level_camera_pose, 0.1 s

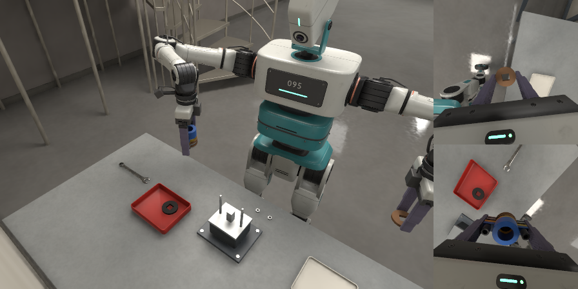R -94 621 776, 0 100 0, 13 0 99, 100. L 512 632 466, 1 100 0, -34 0 -94, 56. Base. Camera 1671, 0 63 78, 100 -1 0
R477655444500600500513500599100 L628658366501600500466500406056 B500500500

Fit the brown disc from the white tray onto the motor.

R477655444500600500513500599090 L615658369500600500463500407046
